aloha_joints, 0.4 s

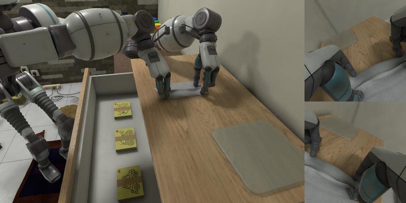R joints 141 2 -96 78 67 -97 117, 843 193 971, 12 11 -99, 76 -65 2, 11, tips 22 35 153, 24 78 154, 9 55 90. L joints 109 35 -33 63 76 -89 -22, 944 310 972, -7 -12 -99, -75 66 -3, 25, tips 21 -26 153, 22 -88 155, 9 -54 93. Torso joints 270. Camera 1126 -306 1377, -44 65 -62, 83 56 1
[1.895, 0.604, -0.578, 1.099, 1.323, -1.555, -0.391, 0.21, 0.021, -0.026, 0.153, 0.022, -0.088, 0.155, 0.009, -0.054, 0.093, 2.457, 0.030, -1.672, 1.353, 1.168, -1.689, 2.039, 0.09, 0.022, 0.035, 0.153, 0.024, 0.078, 0.154, 0.009, 0.055, 0.090, 0.270]

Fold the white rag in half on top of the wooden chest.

[1.906, 0.604, -0.576, 1.100, 1.323, -1.567, -0.384, 0.18, 0.021, -0.029, 0.153, 0.022, -0.085, 0.155, 0.009, -0.054, 0.093, 2.458, 0.028, -1.672, 1.353, 1.168, -1.690, 2.039, 0.09, 0.021, 0.035, 0.153, 0.023, 0.077, 0.154, 0.009, 0.055, 0.091, 0.270]
